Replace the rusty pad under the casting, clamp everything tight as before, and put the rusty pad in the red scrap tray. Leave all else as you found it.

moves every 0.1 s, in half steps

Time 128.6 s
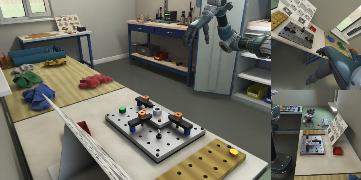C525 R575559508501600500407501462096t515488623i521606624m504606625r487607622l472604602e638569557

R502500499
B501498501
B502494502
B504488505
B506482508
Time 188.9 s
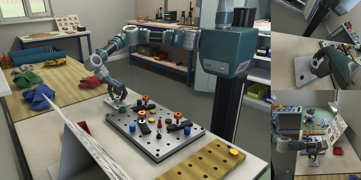C525 R472623491500600500600500494030t515523624i524568626m506568625r490542556l478542551e492552551

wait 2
R503498500t501516496i499491498m500493498
R503496500t501500500i500499500m500499500
Rt500499500i500501500m500501500
Rt500499500i500502500m500502500
Rt500499500i500502500m500502500
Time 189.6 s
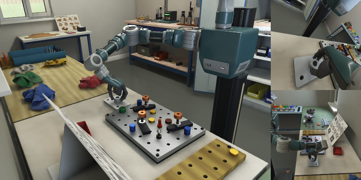C525 R472622491500600500600500494035t515520625i524571626m506570626r490542556l478542551e492552551

R503496500t500498500i500503500m500503500
R503488500t500494500i500507500m500507500r500500503l501498502e499490496
R503474500t500496499i500505499m500505499r500499504l500499503
R504448499t500498499r500497504l501498506
R504424499t500501500m501500500r500499505l500499504
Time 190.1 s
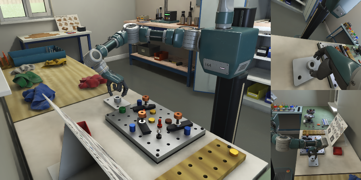C525 R472615491499600500600501494045t515516624i524576625m506576625r490540561l479540556e492549552

R504412499500502500500r500499504
R509412495500510500500r500501503l500500502e506468508
R526428475500540500500r500500502
R548450454500572500500r500500502l500500502
R562476443500592500500
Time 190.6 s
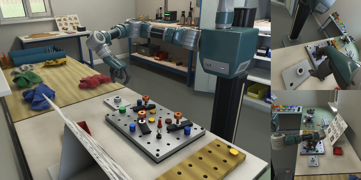C525 R478597484499600501591501459044t515517624i524576625m507576625r490540565l478540559e495543558

R565490437499600498500e527500561
R567498436497602500500l501499501e528496555
R564500436497600500500e526490546
R557500444497588500500e519486529
R548500452497574500500e512482514
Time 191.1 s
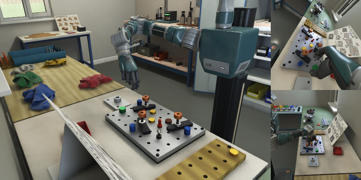C525 R494596469500600501529501404044t515517624i524576625m507576625r490540566l479539560e501541569

R545500457496566501500e507476502
R543500458498564501500
R543500461498562501500e494472474
R542500460497560500500e485488463
R540500461497562500500e476500450
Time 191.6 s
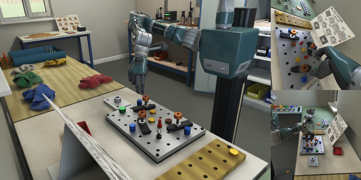C525 R503597460499600501479501402044t515517624i524576625m507576625r490540566l479539560e500534564

R543500458499566498500e468498425
R547498453497570500500e469482401
R551498449497576500500e477462367
R557498444497584500500e492450335
R562500440499592498500e512448309
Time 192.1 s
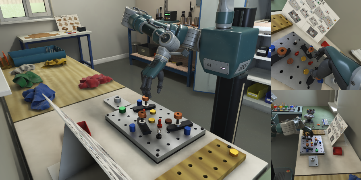C525 R517597446500600500418500442044t515517624i524576625m507576625r490540566l479539560e494527533

R567502436499600498500
R566510439499598498500
R554536452500580500500
R537560469500554500500e532534395
R517574486500528500500e515540437
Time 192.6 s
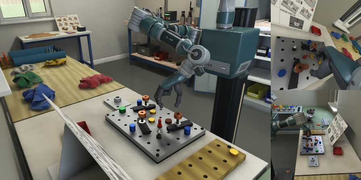C525 R529604434499600500400499505044t515517624i524576625m507576625r490540566l479539560e503526490

R506572495e503542466
R501558502e496540483
R501538502e491534495
Re493526498
R502504499
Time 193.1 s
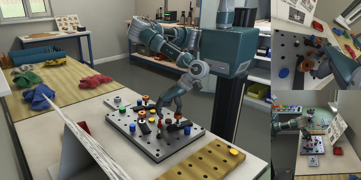C525 R529616433500600500400499509044t515517624i524576625m507576625r490540566l479539560e503536485

hold
hold
R503504500t500504500i500497500m500496500
R503510500i499498500m500498499
R502518499t501514497i499494499m500493498r500500498l500501498
R502522499t500501500i500500501m500499500r499500500l500501500
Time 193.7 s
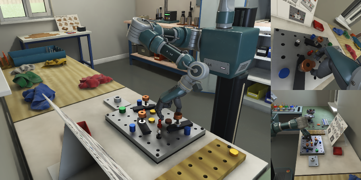C525 R529618433500600500400500509038t515521624i524574625m507573625r490540566l479539560e503537484

R503520500t501509498i500495499m500495499r500500499l500500499
R503514500t499495501i500500501m500502501r500500501l500500501
Rr500500501
R502502499t499494501l500500501
Rt500495501
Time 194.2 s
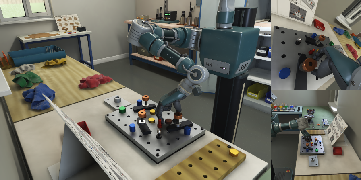C525 R529621433499600500400499509033t515523624i523571626m507572625r490540566l479539560e503539483

Rt500495501i501502500
Rt500500501i501497500m500497500
Rt500503500i500494500m500495500
Rt500504500
Rt501505500i500494500m500495500
Ri500494500m500495500
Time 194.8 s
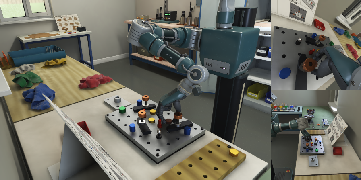C525 R529621433500600500400500509027t514524624i524565626m507567625r490540566l479539560e503539483

R501504502t501505500i500498500m500495500
Rt501506500m500501500
Rt501507499i499495499m500498499
Rt502516495i499489497m499492497r500500498l500500498
Rt503525491i498484495m499487495r500500497l501500497
Rt503527490i498484494m499487494
R503500500t503528490m500488495r500500497l501501497
R503496500i497485495r500500497
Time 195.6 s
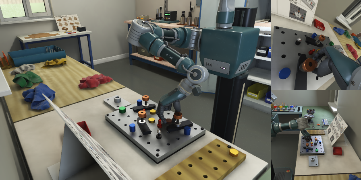C525 R529621433499600500400499509019t515528624i525562626m506563625r490540563l479539557e502539484

R503490500l500500498
R503484500r500500497l500500498
R503478500
R503472500m499487494r500501497l500501498
R503472500
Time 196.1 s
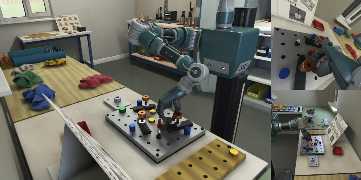C525 R529619433500600500400500509019t515528624i525562626m507564625r490540559l479540553e502537484

R503472500
R503484500r500501499l500501498e503490503
R503498500e503494500
hold
Rr499501499
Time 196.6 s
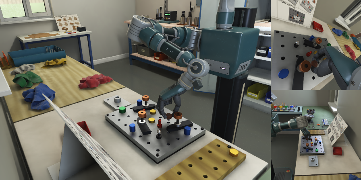C525 R529615433500600500400500509019t514528624i525562626m506564625r490542557l478542551e503535485

R503498500t503526491m499488495
R503486500t503524492i497486495r499501499
R503470500t503522493i497487496m500489496
R503444500t503521493i497488496m500490496
R502426499
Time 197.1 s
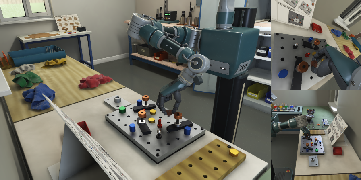C525 R529609433500600500400499509020t514528624i525562626m506564625r489543556l478542551e503532487

R490416498498502501500t503520494e503452529
R473420496498504501500e508440535
R440446493498508504500e505448540
R407476489495512507500i498488496m500491496e494478539
R389496486494514508500t502520494e483504535
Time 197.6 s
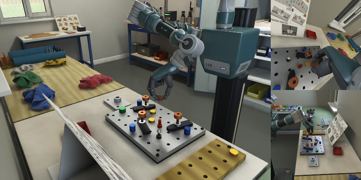C525 R517593432497600498401497515020t514528624i524562626m506564625r489543556l478542551e503520496

R385502487494514508500e480514530
R388502487494514508500m500491497e481518524
R389502486494516508500e483520517
R389504486492516506500
R388504487491514508500
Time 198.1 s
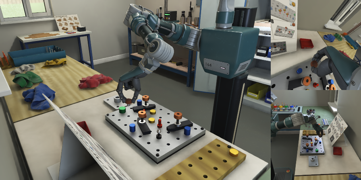C525 R486594428491599493404493528020t514528624i525561626m506564625r489543556l478542551e499524502

R388504487492514509500
R388502487492514509500
R389502486491514508500
R389504486491514508500
R392510486492514506500
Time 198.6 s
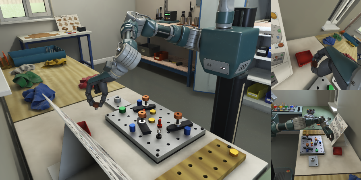C525 R458595425484598488409490540020t514528624i525561626m506564625r489543556l478542551e496532501

R400522487492514506500
R423546489494510505500e503546466
R451564492495506504500t504519494e503548469
R479558494e502540480
R496540498e499528490
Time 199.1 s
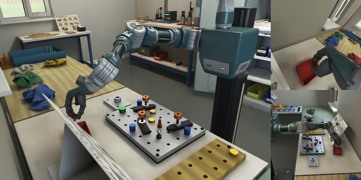C525 R436607422480597485413489548020t515528624i525561626m506564625r489543556l478542551e496543494

R504518499e500514494
Rt502514497i497491497m501494498
R504500499498500501500
hold
Rt502515496
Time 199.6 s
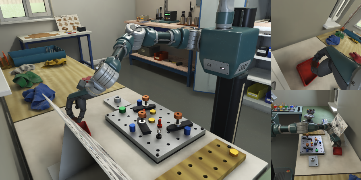C525 R436609422479596484413489548021t515527625i523562626m507564626r489543556l478542551e496544494

R503500500
R503508500
R503518500
R504534499
R504544499
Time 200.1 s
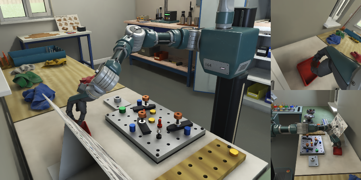C525 R436613422479596484413489548021t515527625i523562626m507564626r489543556l478542551e496547493

R503544500t501517495m499493497
R503534500t502519495i499490497
R503526500t502520494i499489496m499492496
R503518500
Ri498489496
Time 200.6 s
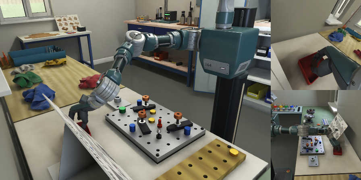C525 R436623422479597484413489548020t514527625i524561626m506563625r489543556l478542551e496552492

R503500500t502520494
hold
R503498500
Rt502515496i498492498m500494498
Rt501505499i499497499m500498499
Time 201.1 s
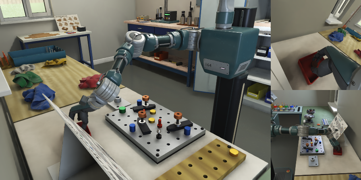C525 R436623422479596484413489548020t514527625i524561626m506564625r489543556l478542551e496553492

R503496500t500499500i500501500m500501500
Rt500499500m500501500
Rt500499500i500502500m500502500
Rt500498500i500502500m500502500
R503494500t500495500i500507500m500505500r500499501l500499501
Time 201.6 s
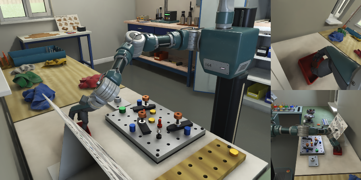C525 R436623422479596484413489548025t514525625i524563626m506566625r489543556l478542551e496553492

R503484500t501496500i500508500m500505500r501497503e502490493
R503470500t501499500i500506500m500503500r500498506l501498505
R504444499r500499505l501499504
R504422502l501498504
R507406499r500500502l501498503
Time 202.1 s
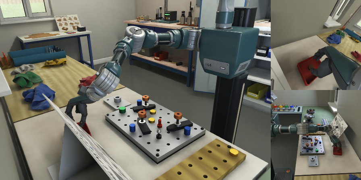C525 R436612422479596484413489548034t515522625i524571626m506571625r490540562l479539556e496546494

R517408496503496500500r500500502l501499503e507452505
R549430487506488500500r500500502e508452506
R586456478507480499500r500500502e507460505
R607482472507476499500r500500502l500501501e507470502
R615494469510474499500
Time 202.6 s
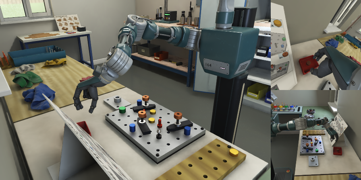C525 R452596418481597486408487537034t515522625i524571626m506571625r490540565l479539559e498534496

R616500467510472499500
R618500466509472498500
R616500467509472498500e518482477
R618498469509472498500e519482473
R619500468507472496500e521486469
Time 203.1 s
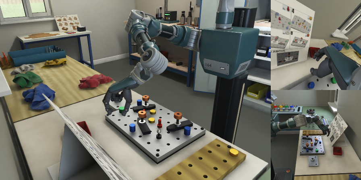C525 R482597410485598490402486511034t515522625i524571626m506571625r490540566l479539559e502529491

R616500467507472496500e523490465
R615500469507472496500e526492462
R616500467507472496500e529492460
R618500469507470496500
R619500468507470496500
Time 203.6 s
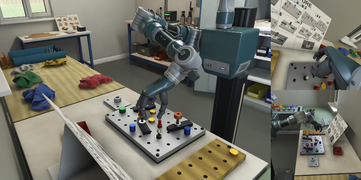C525 R513597401490599493402489484034t515522625i524571626m506571625r490540566l479539559e509527481

R618500469506472498500
R618502469506472498500e528524453
R615502469506472495500e515560453
R613502470506472495500e514590449
R613500470505472496500e529576447
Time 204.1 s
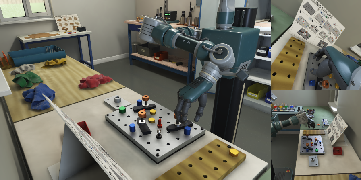C525 R544597393495600497409494459034t515522625i524571626m506571625r490540566l479539559e516537468

R616500470505472496500e546540449
R618500469503472495500e557510452
R613506470503472495500
R587530476502478496500
R560556484503484497500e531546474
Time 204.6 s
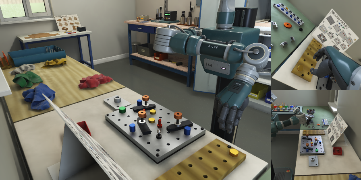C525 R573599386499600500422499438034t515522625i524571626m506571625r490540566l479539559e530544456

R529574494e514576483
R510578499e499592493
R500562503e494584502
R500542503e498564504
R500520503
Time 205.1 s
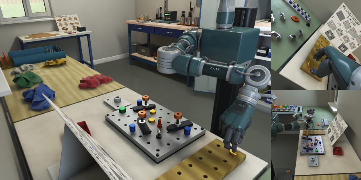C525 R576615385500600501424500435034t515522625i524571626m506571625r490540566l479539559e531563454

hold
hold
R501500502
hold
hold
R500498503
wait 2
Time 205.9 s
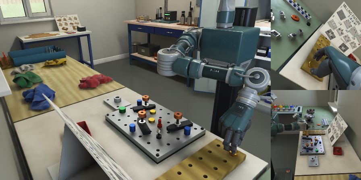C525 R576617385499600501424500435034t515522625i524571626m506571625r490540566l479539559e531564454

hold
R500506503t500498500i500502500m500502500
R500512503
R500520500
R500524500e498526504
R501522502e501536504
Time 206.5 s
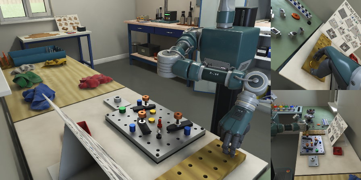C525 R576621385499600501424500435037t515521625i524573626m506573625r490540566l479539559e531567454

R500514503e500532506
R501506502
Ri500500499
hold
hold
Rt501504500i500498500m500497500
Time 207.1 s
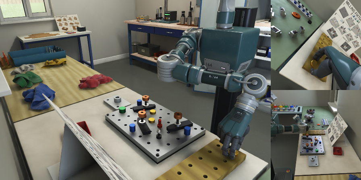C525 R576622385500600501424500435037t514521625i524573625m506573625r490540566l479539559e532571455

R498506501t501506500i500496501m500495500
R500506500498500501500m500495500
Rt501506500i500495500m500495500
Rt501507500i500493500m500495500
Ri500494500m500495500
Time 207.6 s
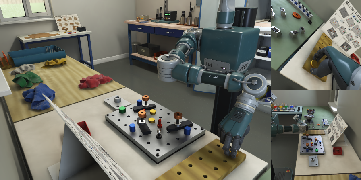C525 R576622385500600500424500435028t514523625i524566626m506566625r490540566l479539559e532571455

Rt501508499i500494500m500495500
Rt501510499i500499500m500500499
R498508501i499500499m500501499
Rt501504499i499498499m500499499
Rt501509497i499492498m500494498r500500499
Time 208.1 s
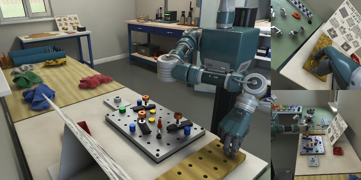C525 R576622385500600500424500435023t514527625i524565626m506565625r490540566l479539559e531571455

Rt502516495i499488497m500490497r500500497l500500498
R498506501t502523493i498487496m499489496
R498502501r500500497l501500497
R500498500r500500497
R501492502m500492497l501501498
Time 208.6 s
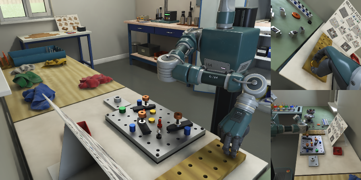C525 R576622384500600500424500435020t514527624i524562625m505562625r490540562l479539556e531571455

R501488502r500500497l500500498
R501482502
R500478503r500501497l500500498
R501478502
R501484502
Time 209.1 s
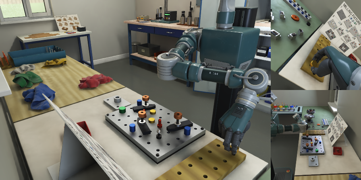C525 R576618384499600500424499435020t514527624i524562625m506562625r490541558l479540553e531569454

R503490503m500491496r500501498l500501498
hold
hold
Rr500501499l500501499
R501498502
R501486502
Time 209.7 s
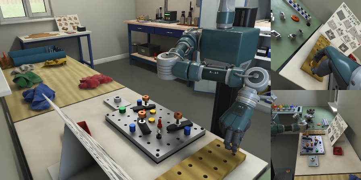C525 R576617385499600500424500435020t514527624i524562625m506562625r490542556l478541551e531569454

R501470502
R501444502e497462497
R500424503e493426498
R496410508500502500500
R487412519500508500500e488390513
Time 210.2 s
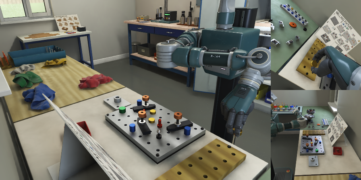C525 R575599385499600500423500436020t514527624i524562625m506562625r490542556l478542551e531557454

R464438544500520500500e473380530
R437468568500532500500e459404545
R423490583502538499500e447448552
R417496585500540500500e441474555
R420500585500540500500e440490556
